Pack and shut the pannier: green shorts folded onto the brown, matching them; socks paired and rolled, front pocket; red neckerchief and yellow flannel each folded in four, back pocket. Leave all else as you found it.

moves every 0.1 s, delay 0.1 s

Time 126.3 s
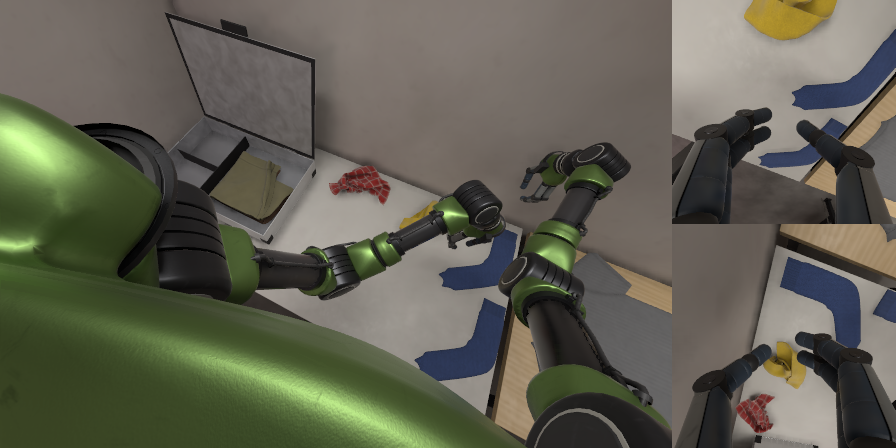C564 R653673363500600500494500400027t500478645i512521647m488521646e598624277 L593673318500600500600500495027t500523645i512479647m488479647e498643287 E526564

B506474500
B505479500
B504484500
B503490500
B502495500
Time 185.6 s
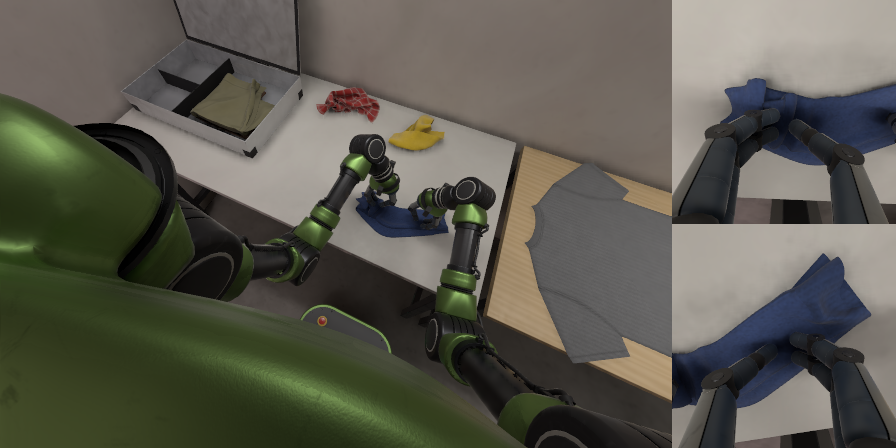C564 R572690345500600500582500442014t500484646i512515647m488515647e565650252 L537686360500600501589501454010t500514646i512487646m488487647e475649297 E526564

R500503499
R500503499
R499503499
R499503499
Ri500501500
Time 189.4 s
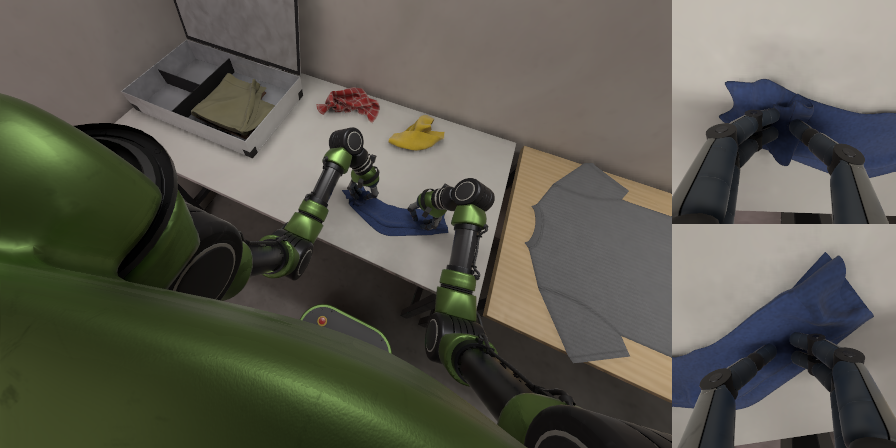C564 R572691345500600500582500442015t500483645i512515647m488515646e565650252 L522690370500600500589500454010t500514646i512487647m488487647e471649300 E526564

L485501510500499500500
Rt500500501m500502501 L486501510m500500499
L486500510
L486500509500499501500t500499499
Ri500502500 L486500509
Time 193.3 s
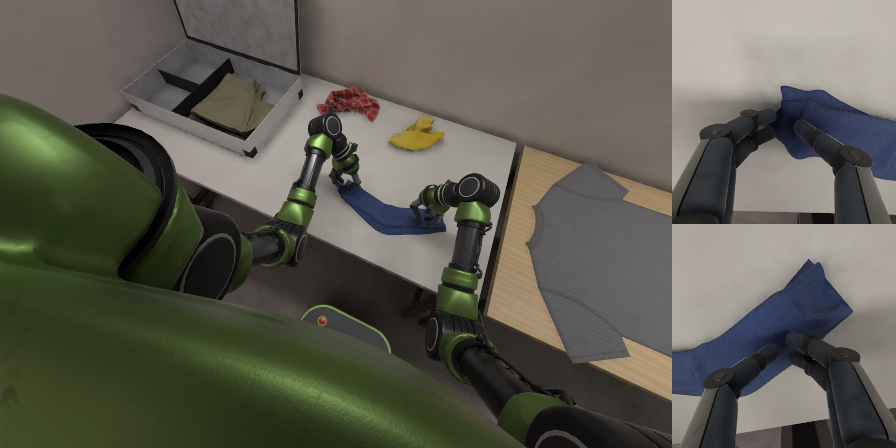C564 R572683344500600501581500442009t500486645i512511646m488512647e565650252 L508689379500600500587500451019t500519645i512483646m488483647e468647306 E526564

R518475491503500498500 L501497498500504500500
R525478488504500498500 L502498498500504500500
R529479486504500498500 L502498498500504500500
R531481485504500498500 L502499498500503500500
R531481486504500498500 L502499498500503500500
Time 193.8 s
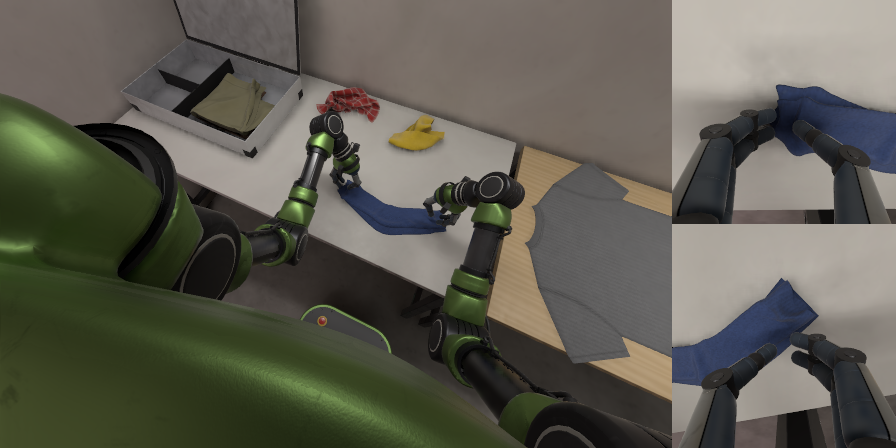C564 R581675341502600506581501442015t500484646i512515646m488515646e567650251 L509688379500600500585500447018t500518645i512483646m488483647e469646307 E526564

R530483486503500498500
R529484487503500498500 L502500499500502500500
R528484487504500498500 L501501499500502500500
R528485487504500498500 L501502499500502500500
R527487487504500498500 L501502498500502500500
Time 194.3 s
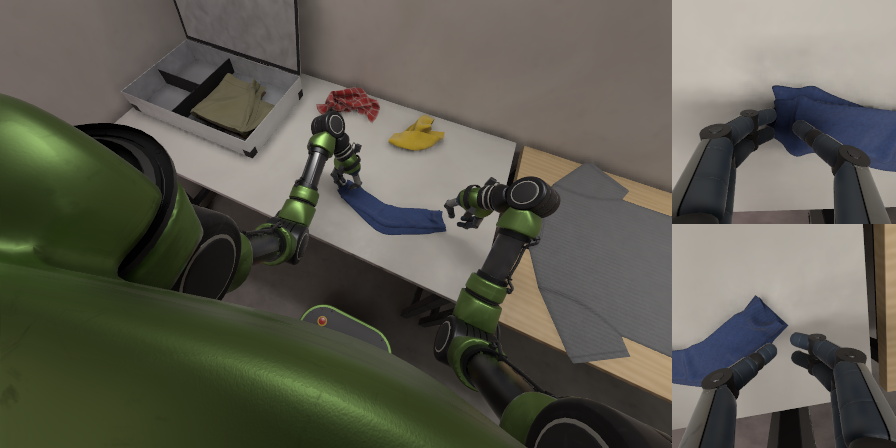C564 R593668336505599511581503442015t500484646i512515646m488515646e570650249 L510688379500600500583500444018t500518645i512483646m488483647e469646307 E526564

R525489488503500498500 L501502498
R521491490502500498500 L501502498
R516493492502500498500 L500502499500501500500
R510496495 L500501499
hold
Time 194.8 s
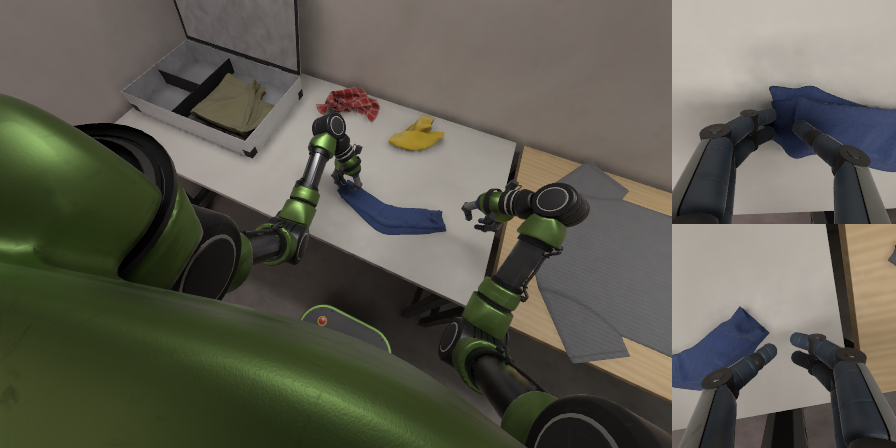C564 R603664332508598516581503442015t500484646i512515646m488515646e573650248 L510690379500600499582500443018t500518645i512483646m488483647e469646308 E526564

hold
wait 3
L499501499
hold
L499502499
L500502499
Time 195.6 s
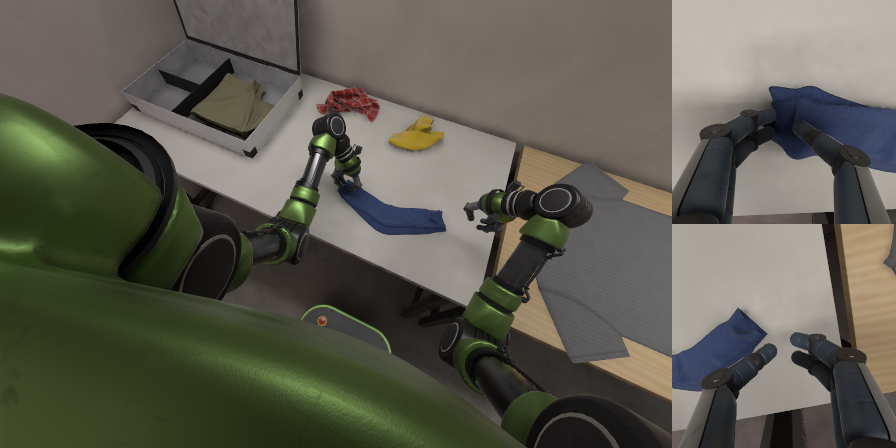C564 R603664332508598516581503442015t500484646i512515646m488515646e573650248 L510690379500600499582500442018t500518645i512483646m488483647e469646307 E526564

hold
L500502499
hold
hold
hold
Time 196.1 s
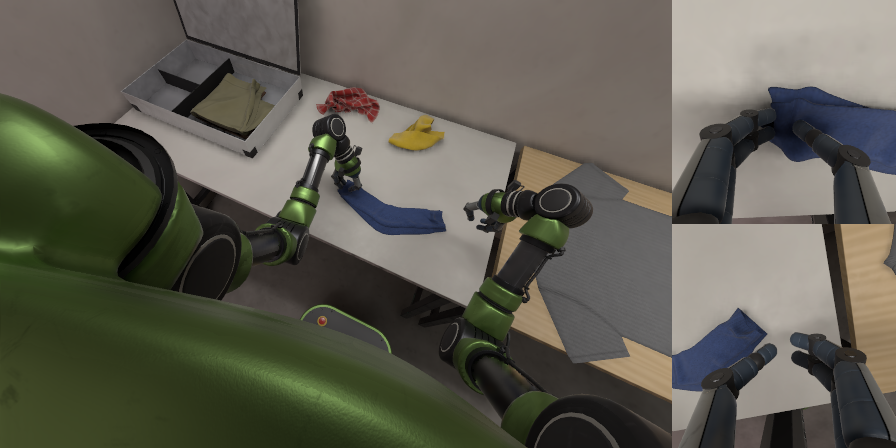C564 R603664332508598516581503442015t500484646i512515646m488515646e573650248 L510691379500600499582500442018t500518645i512483646m488483647e469646307 E526564

Lt500498500i500502500m500503500
L500500499t500496500i500504500m500505500
L500501499m500505500
Lt500496500i500504500m500505500
Lt500496500i500504500m500505500
Lt500496500i500504500m500505500
Lt500496500i500504500m500506500
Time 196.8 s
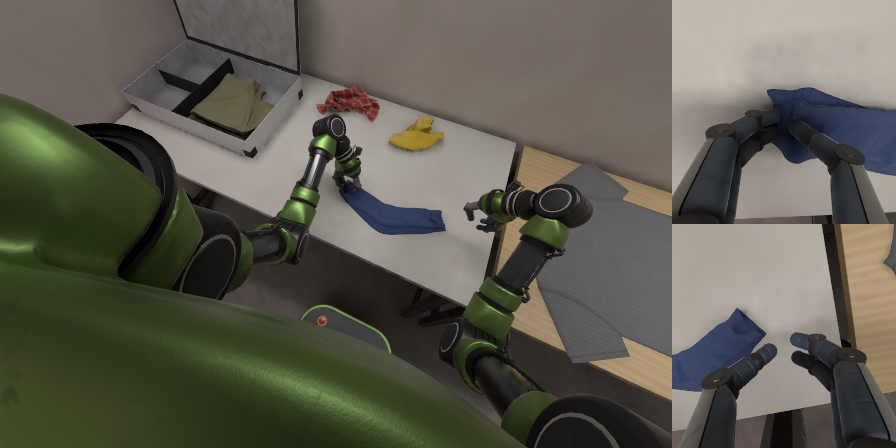C564 R603664332508598516581503442015t500484646i512515646m488515646e573650248 L510691379500600499582500442007t500513645i512488646m488489647e469646307 E526564

L499501500t500496500i500505500m500506499
Lt500496500i500505500m500506499
Lt500495500i500505500m500506500
Lt500501500i500506500
L499501499t500500499i500506499
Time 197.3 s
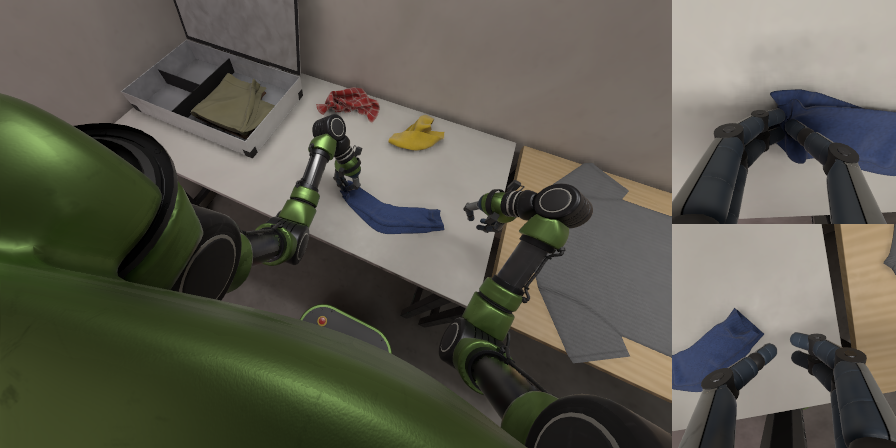C564 R603664332508598516581503442015t500484646i512515646m488515646e573650248 L510691379500600499582500442000t500510646i512493647m488495647e469646308 E526564

Lt500495498i500504498m500505497
Lt500483493i500510494m500513493
Lt500474487i500517490m500520489
L500500499t500471483i500520488m500523486
hold
L500501499
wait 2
L500497498502500502500
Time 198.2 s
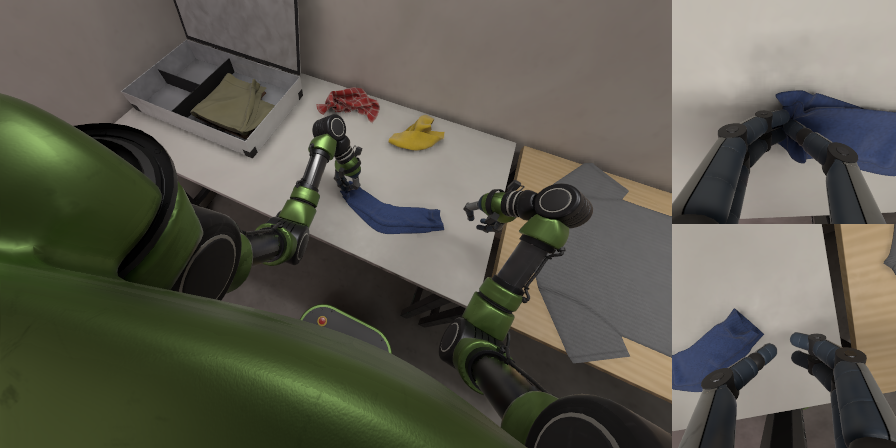C564 R603664332508598516581503442015t500484646i512515646m488515646e573650248 L510691379500600499582500442000t500508645i512497646m488497647e469646308 E526564

L501495498504500505500
L503491496508501509500
L504489495510501513500
L506488494512501515500
L507489493512500517500
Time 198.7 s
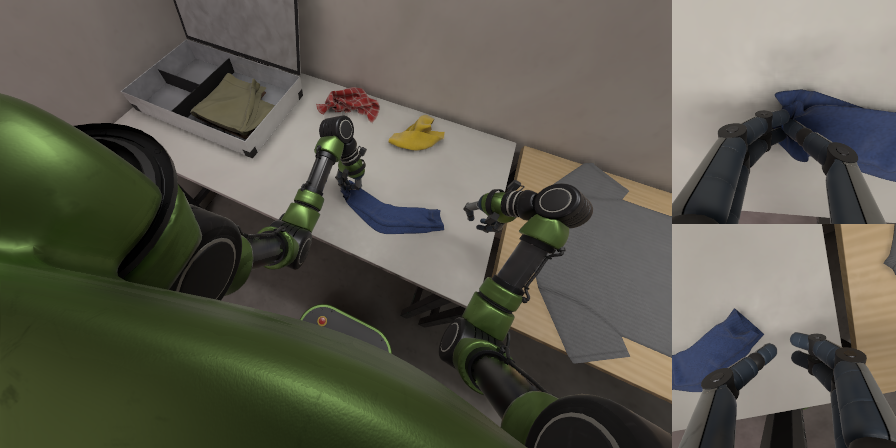C564 R603664332508598516581503442015t500484646i512515646m488515646e573650248 L511688378487599509580516442000t500508645i512497646m488497647e472647304 E526564

L509491492513500517500
L510492492513500518500
L511494491513500518500
L511495490513500518500
L512497489513500518500
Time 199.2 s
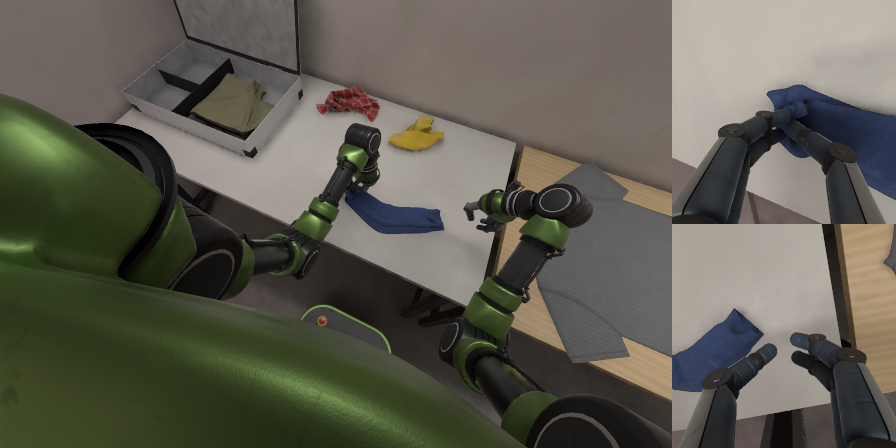C564 R603664332508598516581503442015t500484646i512515646m488515646e573650248 L514685376465591525573542447000t500508645i512498645m488497647e476648300 E526564

L512498489514500518500
L513501490514500517500
L513503490513500517500
L513504489513500517500
L513504489512500516500t500474484
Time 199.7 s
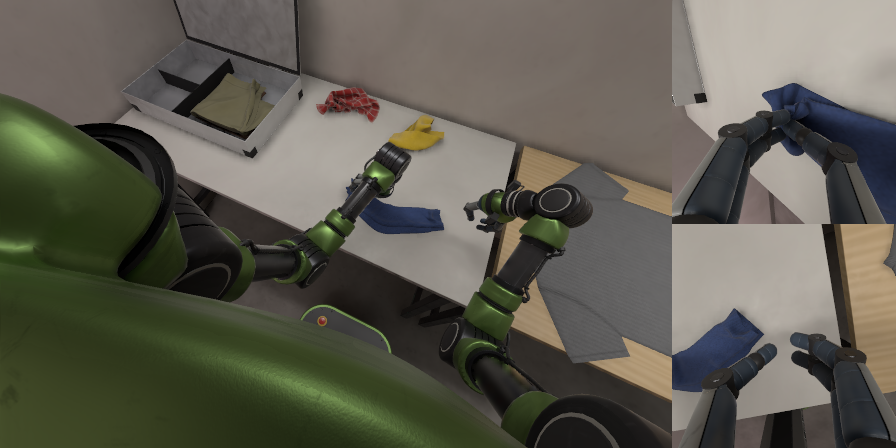C564 R603664332508598516581503442015t500484646i512515646m488515646e573650248 L519685372445573540559568458000t500508645i512498645m488496647e481648295 E526564

L512505490510500513500
L511505491506500508500
L508505493503500504500
L506503495502500502500
L503502497
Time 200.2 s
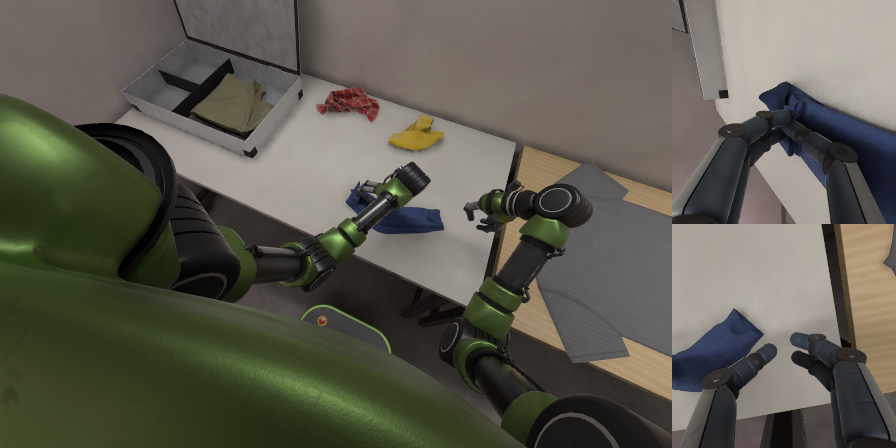C564 R603664332508598516581503442015t500484646i512515646m488515646e573650248 L523687369434559547548581466000t500508645i512498645m488496647e485647293 E526564

hold
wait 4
L499499500
L498499500
hold
hold
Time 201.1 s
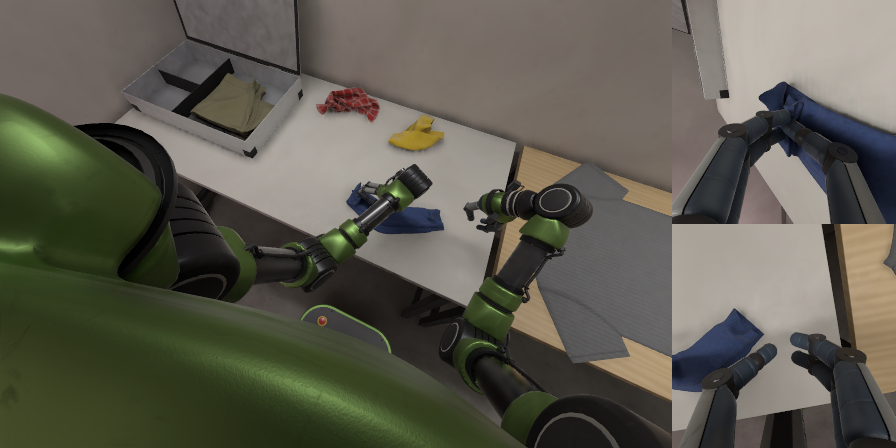C564 R603664332508598516581503442015t500484646i512515646m488515646e573650248 L524688368434558547548581466000t500508645i512498645m488496647e486647293 E526564

hold
L500499499
L502500498
L503500497499500500500
L503500497
L503500496
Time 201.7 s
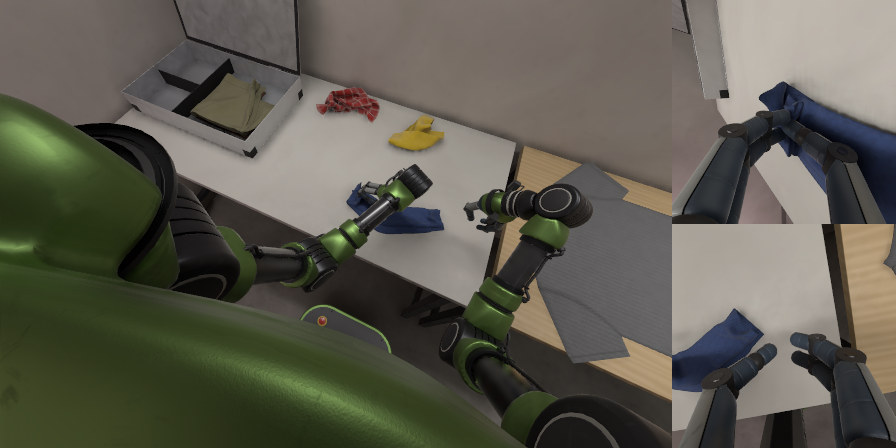C564 R603664332508598516581503442015t500484646i512515646m488515646e573650248 L524688368434559547548581466000t500508645i512498645m488496647e486647293 E526564

hold
L501500497
hold
L500500499
hold
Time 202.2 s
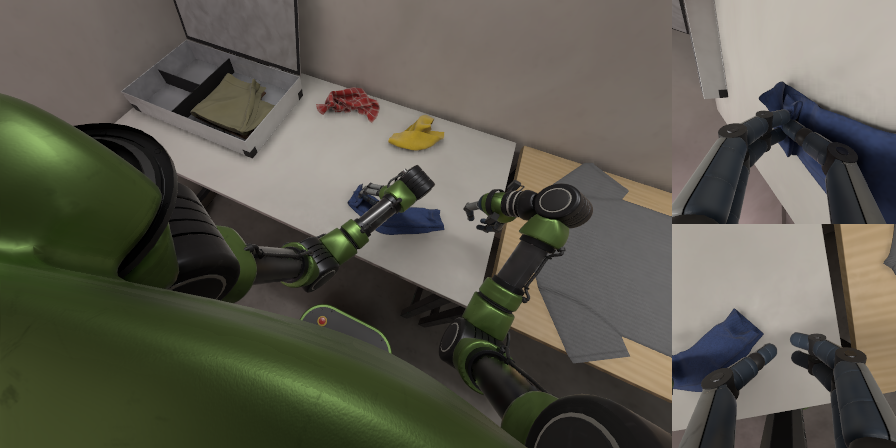C564 R603664332508598516581503442015t500484646i512515646m488515646e573650248 L525688367434559547548581465000t500508645i512498645m488496647e486647293 E526564

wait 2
Lt500477486i500516491m500521488
Lt500489493i500504496m500508494
Lt500504499i500491500m500493498
Lt500509501i500487502m500488500
Lt500511502i500486502m500488500
Li500491502m500492501
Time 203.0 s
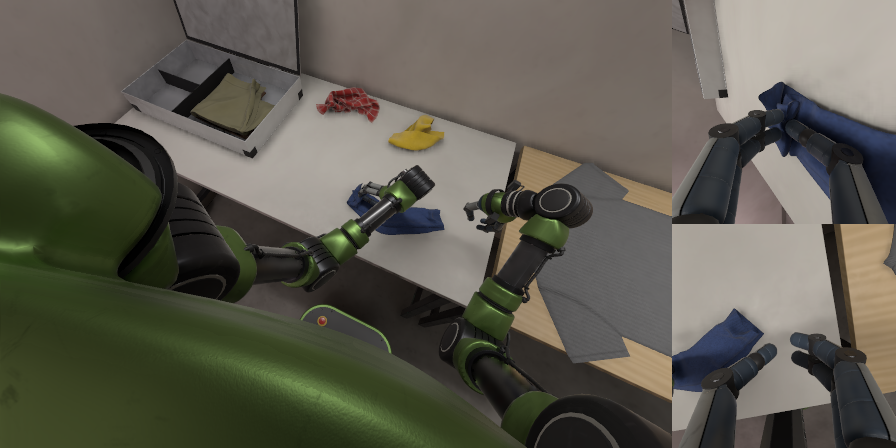C564 R603664332508598516581503442015t500484646i512515646m488515646e573650248 L525688367434559547548581466011t500515645i512487646m488486646e487647293 E526564

Lt500503500i500497500m500497500
hold
Lt500499500i500501500
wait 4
L503498496
L508497493
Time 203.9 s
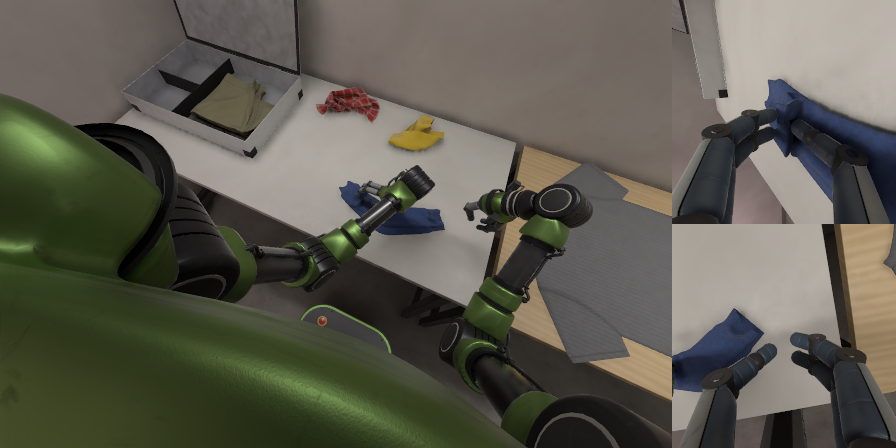C564 R603664332508598516581503442015t500484646i512515646m488515646e573650248 L525688367434559547548581465016t500517645i512484647m488484646e487647293 E526564

L512495490
L512493490499500498500
L508488494497500494500
L504482498494499489500
L500478503491498485500
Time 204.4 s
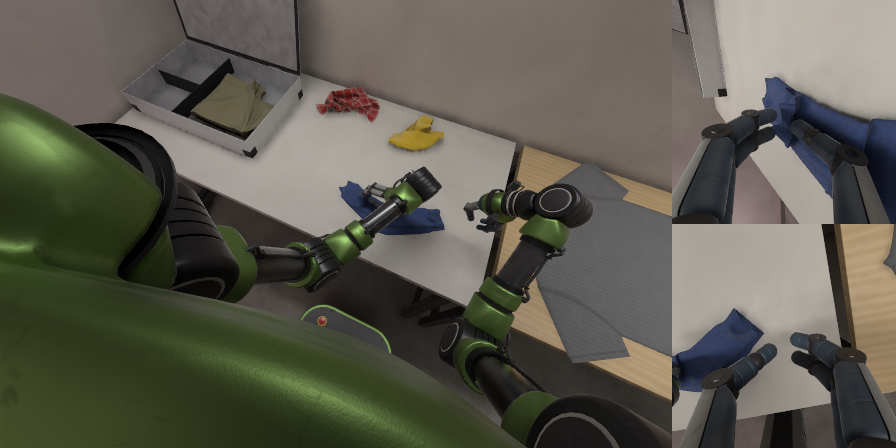C564 R603664332508598516581503442015t500484646i512515646m488515646e573650248 L530685364436562546550579464016t500517645i512484647m488484646e488647293 E526564

L499476505490498483500
L498480506490498483500
L498484507490498484500
L496489508489498484500
L495491510489499484500
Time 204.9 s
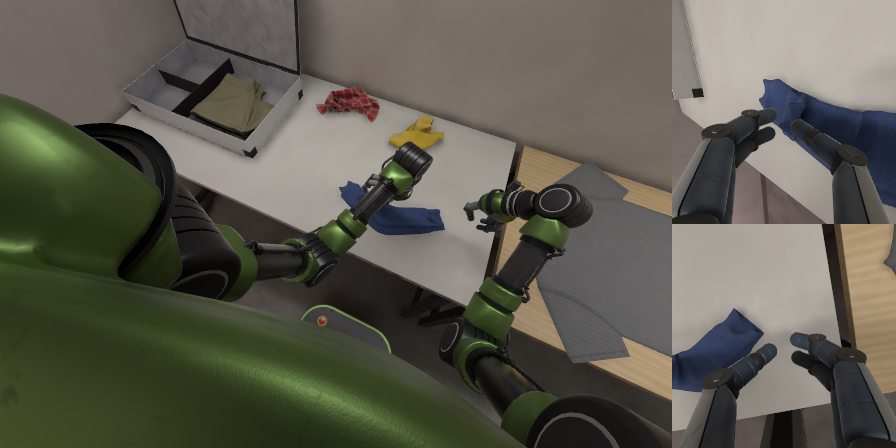C564 R603664332508598516581503442015t500484646i512515646m488515646e573650248 L530678366450579536566561457016t500517645i512484647m488484646e486647296 E526564

L493493512489499484500
L491494514489499484500
L489495515489499484500
L488496516489499484500
L488497516490499485500
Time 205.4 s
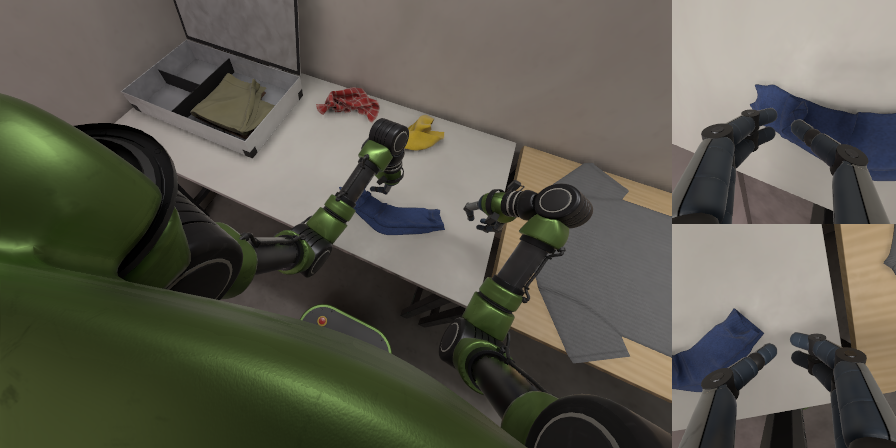C564 R603664332508598516581503442015t500484646i512515646m488515646e573650248 L528676371472594520579535450016t500517645i512484647m488484646e481645303 E526564

L489498515491499486500
L491498512493499489500
L493499509495499492500
L495499505497499495500
hold
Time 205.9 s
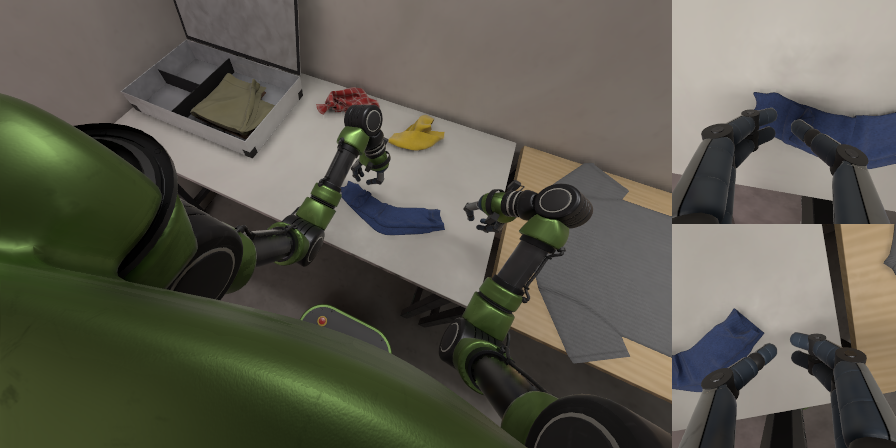C564 R603664332508598516581503442015t500484646i512515646m488515646e573650248 L525675376487599510584516448016t500517645i512484647m488484646e478644307 E526564

hold
hold
L495501500499501500500t500503500i500498500m500498500
L491503502499502499500
L485507503498503498500t500502500
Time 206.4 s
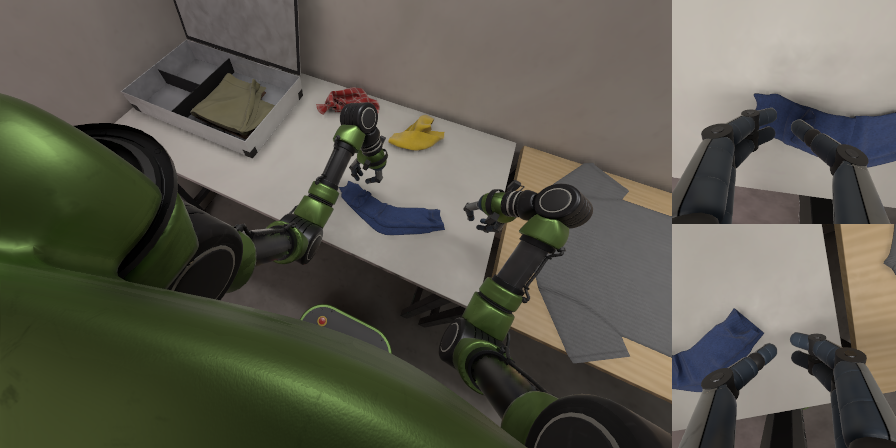C564 R603664332508598516581503442015t500484646i512515646m488515646e573650248 L523676377489599508584513448018t500518645i512483647m488483646e477644308 E526564

L482510504497504497500
L480513504497505497500
L480515503496505497500
L483518502496505496500
L486519501496504496500
